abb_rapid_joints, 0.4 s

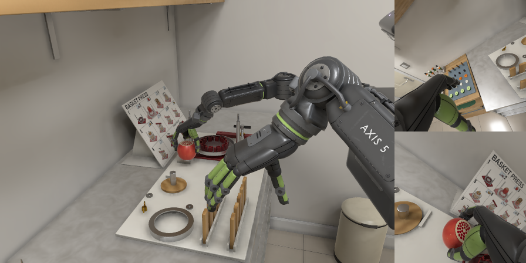R joints 87 58 -92 83 60 -60 53, 603 -391 97, 0 0 -100, 95 -32 0, 71, tips 15 4 125, 23 90 125, 6 90 125, -10 40 58, -21 41 53. L joints 111 65 -73 125 86 -96 59, 405 248 318, 0 -1 -100, -100 -1 0, 96, tips 15 12 123, 21 -106 124, 4 -106 125, -13 -107 122, -28 -104 102. Torso joints 431. Base. Camera 436 693 626, 10 -92 -39, -99 -10 -4
T_ROB_R: MoveAbsJ [87.0,58.1,-92.1,83.2,60.4,-59.9,52.7], vmax, fine, tool0;
T_ROB_R: g_MoveTo 70.9;
T_ROB_R: Set_thumb [15.4,4.0,124.8];
T_ROB_R: Set_index [23.5,90.2,125.4];
T_ROB_R: Set_middle [6.1,89.6,125.4];
T_ROB_R: Set_ring [-10.1,40.0,57.7];
T_ROB_R: Set_little [-21.5,40.6,52.6];
T_ROB_L: MoveAbsJ [110.8,65.4,-72.6,124.6,86.1,-95.9,58.6], vmax, fine, tool0;
T_ROB_L: g_MoveTo 96.0;
T_ROB_L: Set_thumb [15.1,12.0,123.1];
T_ROB_L: Set_index [21.1,-105.6,124.2];
T_ROB_L: Set_middle [4.0,-106.2,125.3];
T_ROB_L: Set_ring [-12.5,-106.9,121.5];
T_ROB_L: Set_little [-28.1,-104.4,102.2];
Set_torso [431.0];
Set_base [0.0,0.0,0.0];

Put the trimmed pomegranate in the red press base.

T_ROB_R: MoveAbsJ [92.5,70.4,-93.0,90.8,60.2,-67.5,58.2], vmax, fine, tool0;
T_ROB_R: g_MoveTo 56.0;
T_ROB_R: Set_thumb [16.1,17.7,124.7];
T_ROB_R: Set_index [23.5,83.7,126.2];
T_ROB_R: Set_middle [6.1,82.4,125.0];
T_ROB_R: Set_ring [-10.0,41.0,56.9];
T_ROB_R: Set_little [-21.4,41.6,50.7];
T_ROB_L: MoveAbsJ [110.7,65.4,-72.7,124.5,86.0,-95.8,58.5], vmax, fine, tool0;
